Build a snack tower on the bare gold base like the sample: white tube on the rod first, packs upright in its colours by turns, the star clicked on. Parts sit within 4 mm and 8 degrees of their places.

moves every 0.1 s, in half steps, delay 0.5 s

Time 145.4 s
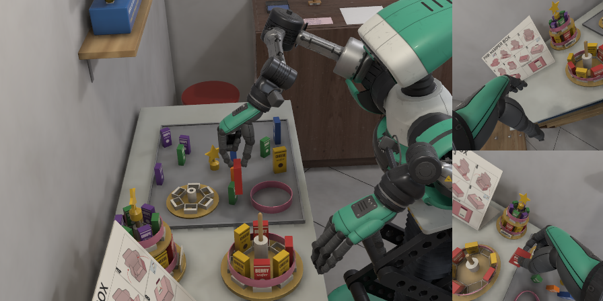C535 R494692514501598479400500497005t520533625i519562625m507544574r490540566l479539559e528655613 L543688434500600500599500514096t515512623i521394624m504394625r487393622l472396602e640677418

R499596497e487542494
R497566501e492526498
R499536502e496516501
Re498506499
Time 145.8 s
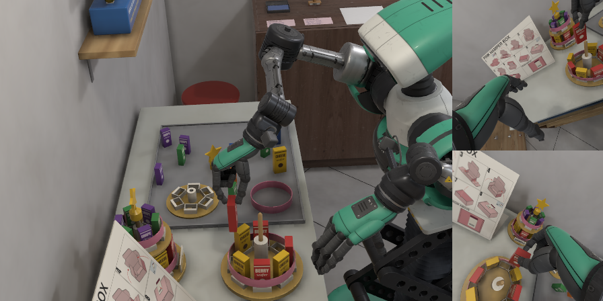C535 R490701491500598479400501505005t520533625i519562625m507544574r490540566l479539559e525656588 L543687434500600500599500514096t515512623i521394624m504394625r487393622l472396602e640677418

hold
hold
R501494503497494501500
R503492503497490501500
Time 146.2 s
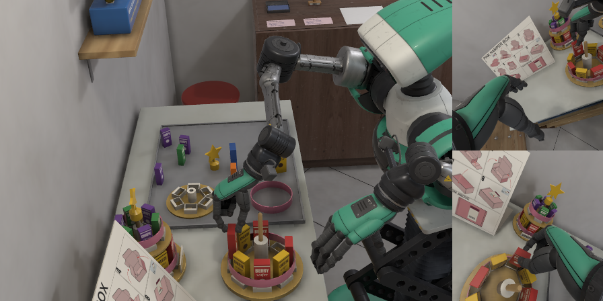C535 R489718490499598479400500505005t520533625i519562625m507544574r490540566l479539559e523663584 L543687434500600500599500514096t515512623i521394624m504394625r487393622l472396602e640677418

R503500503497492501500
R502514501
R500522500
R498520499
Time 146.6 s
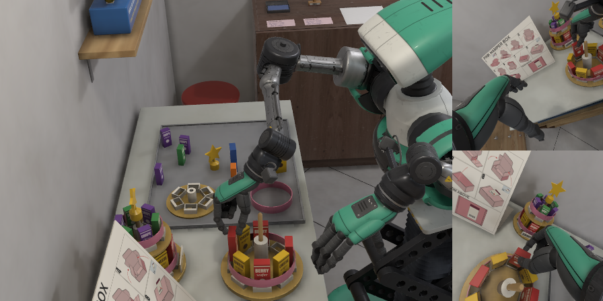C535 R489718489499598478400500505005t520533625i519562625m507544574r490540566l479539559e523663584 L543687434500600500599500514096t515512623i521394624m504394625r487393622l472396602e640677418

R499516502
R499512502
R500506500
R500504500
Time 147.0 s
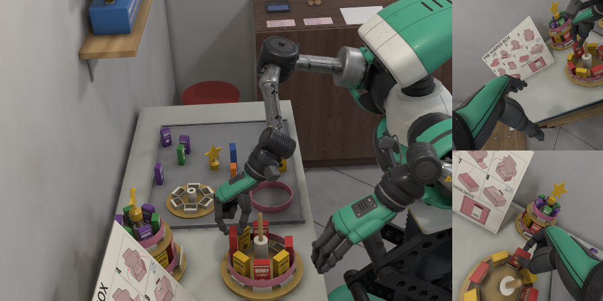C535 R490719490499597477400499500005t520533625i519562625m507544574r490540566l479539559e523664586 L543687434500600500599500514096t515512623i521394624m504394625r487393622l472396602e640677418

R500504500
R500506500
R500508500
R502512501
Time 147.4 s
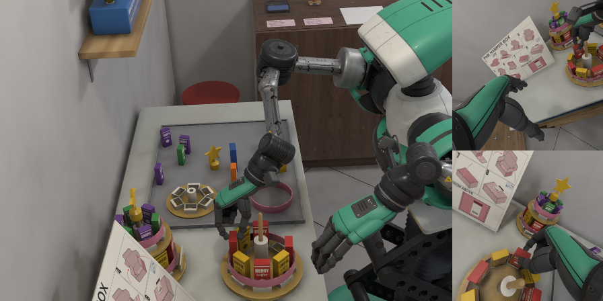C535 R489723490499597477400499500005t520533625i519562625m507544574r490540566l479539559e522666586 L543687434500600500599500514096t515512623i521394624m504394625r487393622l472396602e640677418

R502514501
R500514500
R500508500
hold
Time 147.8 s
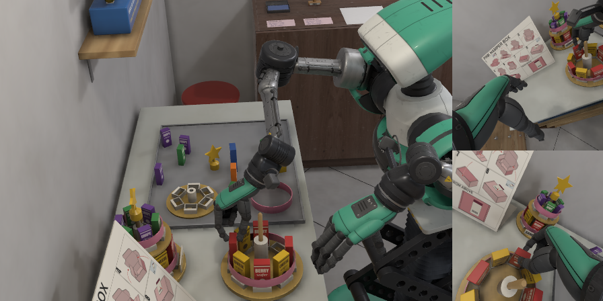C535 R489724490499597477400499500005t520533625i519562625m507544574r490540566l479539559e522666586 L543687434500600500599500514096t515512623i521394624m504394625r487393622l472396602e640677418

hold
hold
Rt499500500i500497500
Rt501500500i500499500
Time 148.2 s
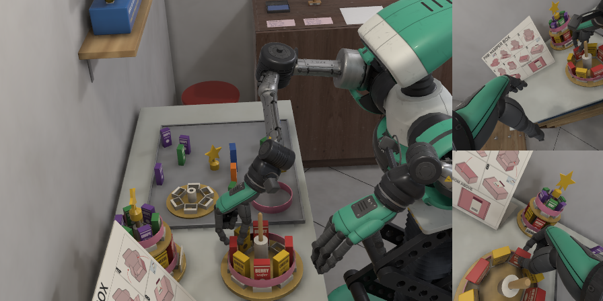C535 R489727490499597477400499500005t520533625i519562625m507544574r490540566l479539559e522668586 L543687434500600500599500514096t515512623i521394624m504394625r487393622l472396602e640677418

Rt500499500i500501500
R500498500t500499500i500502500
R500496500t500498500i500503500
R500490500t500497500i500503500
R499470502t499496499e504482501
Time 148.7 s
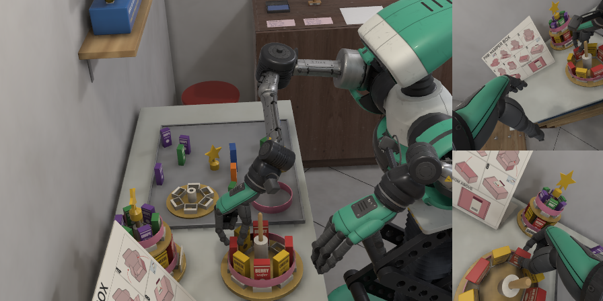C535 R489727490499597477400499500005t520533625i519562625m507544574r490540566l479539559e522668586 L543687434500600500599500514096t515512623i521394624m504394625r487393622l472396602e640677418

R501448509500496500500t497496499i498501500e505472516
R512442535500480500500t496498499i497500500e504472554
R523452566500464500500e504484598
R529466587500452500500e512492626
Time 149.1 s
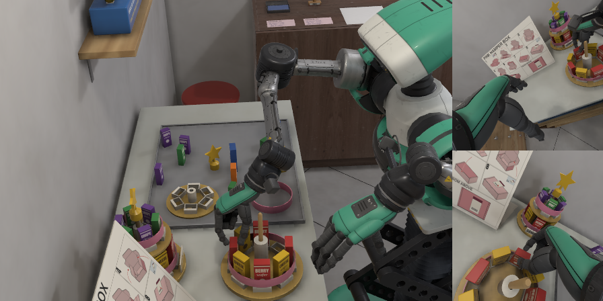C535 R489727490499597477400499500008t520531626i519564625m507544574r490540566l479539559e522668586 L543687434500600500599500514096t515512623i521394624m504394625r487393622l472396602e640677418

R533476594500446500500t499500500i499500500
R536486598503444499500
R537494596503446499500
R533496594501446498500
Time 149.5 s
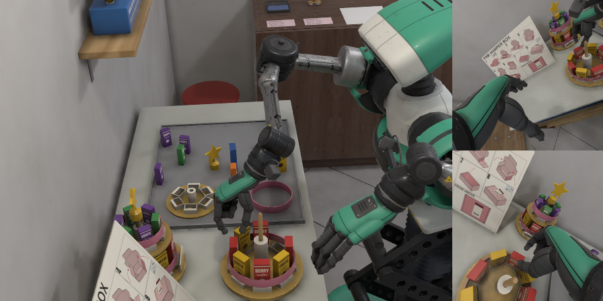C535 R490718492500597477400499495013t518527625i517566625m507544574r490540566l479539559e523663591 L543688434500600500599500514096t515512623i521394624m504394625r487393622l472396602e640677418

R533498594501444498500
R535500595501444498500
R535502595500444500500
R535502595500444500500
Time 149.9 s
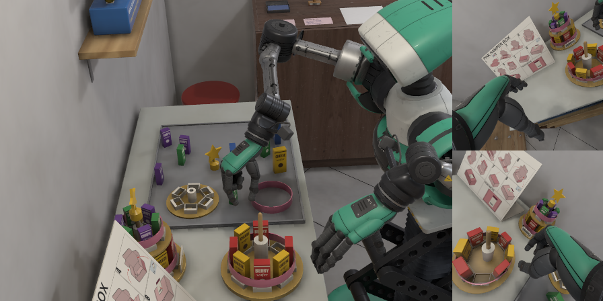C535 R497713512508597479409499460013t516527624i515566625m507544574r490540566l479539559e526664617 L543687434500600500599500514096t515512623i521394624m504394625r487393622l472396602e640677418

R535504595503444499500
R535508593503444499500e554518547
R535510593501444498500
R535512595501446498500
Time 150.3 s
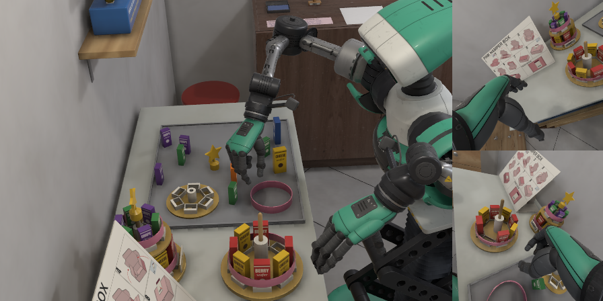C535 R504712531515598484431499428013t516527625i515566625m507544574r490540566l479539559e537670639 L543687434500600500599500514096t515512623i521394624m504394625r487393622l472396602e640677418

R535516595501446498500
R533522593501446498500
R533528588503448499500
R525536567503460499500
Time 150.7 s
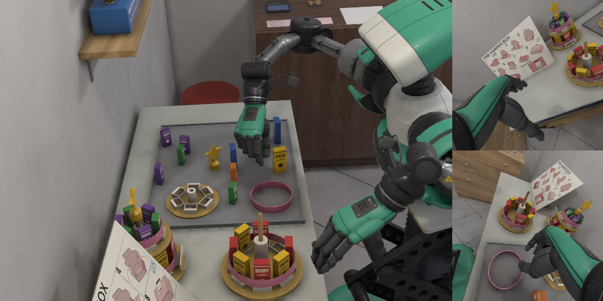C535 R511713551518598492464499407013t516527625i515566625m507544574r490540566l479539559e549676652 L543687434500600500599500514096t515512623i521394624m504394625r487393622l472396602e640677418

R516538543501474498500
R508526521501486498500
hold
hold
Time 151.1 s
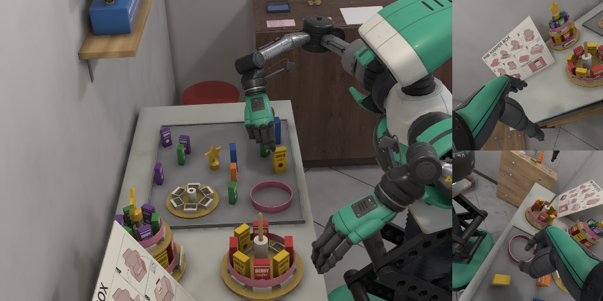C535 R518716571520598499501499400013t516527625i515566625m507544574r490540566l479539559e560679658 L543687434500600500599500514096t515512623i521394624m504394625r487393622l472396602e640677418

hold
R500506500
R500514500
R501520498
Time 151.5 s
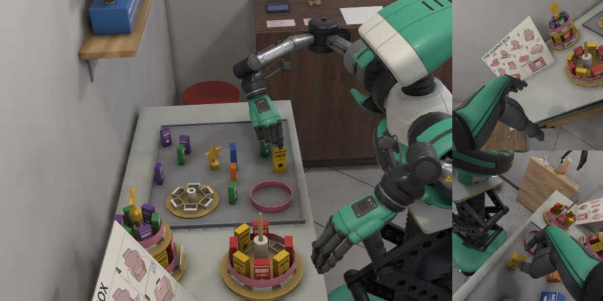C535 R522723581520598503522499402013t516527625i515567625m507544574r490540566l479539559e563681660 L543687434500600500599500514096t515512623i521394624m504394625r487393622l472396602e640677418

R501522498
R502522501
R502520501
R500516500
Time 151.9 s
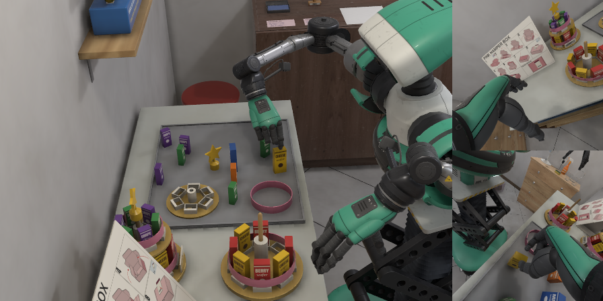C535 R522723581520598504522499402013t516527625i515567625m507544574r490540566l479539559e563681660 L543687434500600500599500514096t515512623i521394624m504394625r487393622l472396602e640677418

R500512500
hold
R500502500
hold
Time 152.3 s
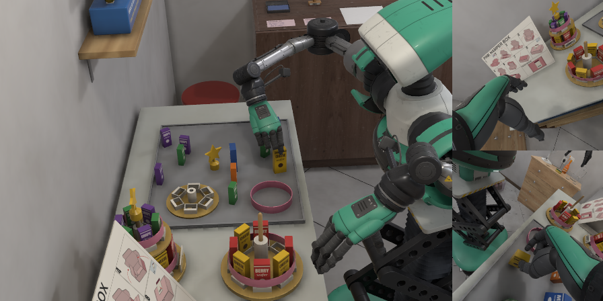C535 R522728581520598504522499403013t516527625i515567625m507544574r490540566l479539559e563682660 L543687434500600500599500514096t515512623i521394624m504394625r487393622l472396602e640677418

hold
Rt502504500i501497500
Ri502495499
Rt502504500
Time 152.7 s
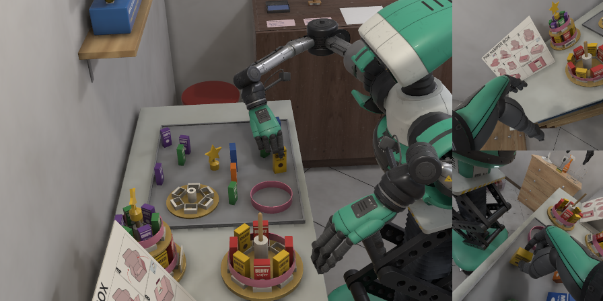C535 R522731581520598504522499402013t516527625i515567625m507544574r490540566l479539559e563683660 L543687434500600500599500514096t515512623i521394624m504394625r487393622l472396602e640677418

Rt501504500i501495499
Ri501495499
Rt501505500
Rt501506499
Rt502508499i501496499
Rt502508498
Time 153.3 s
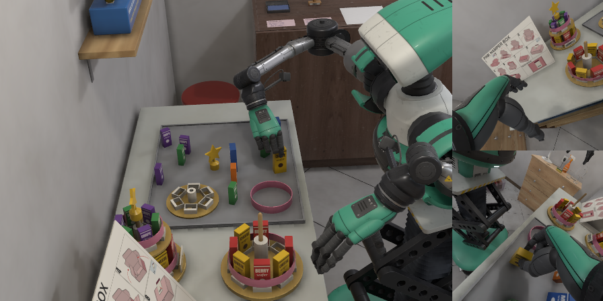C535 R522731581520598504522499402008t517530625i517562625m507544574r490540566l479539559e563683660 L543687434500600500599500514096t515512623i521394624m504394625r487393622l472396602e640677418

hold
Rt501506498
hold
R500496500
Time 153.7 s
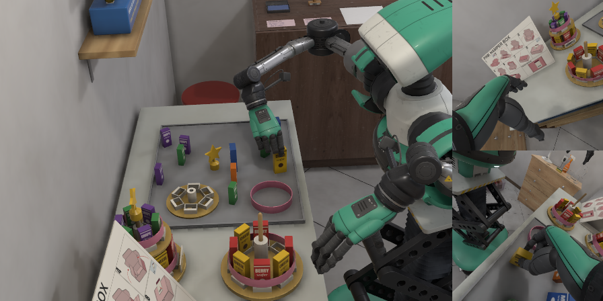C535 R522731581520598504522499402006t518532625i518561625m507544574r490540566l479539559e563683660 L543687434500600500599500514096t515512623i521394624m504394625r487393622l472396602e640677418

R500474494500502500500
R497448482500506500500
R495428450500518500500e480480491
R493422418500530500500
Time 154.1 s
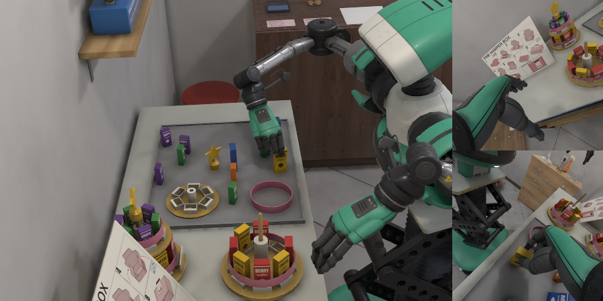C535 R522731581520598504522499402004t519533625i518562625m507544574r490540566l479539559e563683660 L543687434500600500599500514096t515512623i521394624m504394625r487393622l472396602e640677418

R491428396500538500500
R490440386498542499500
R490450379498544499500e440470458
R491456377498544499500e437464448
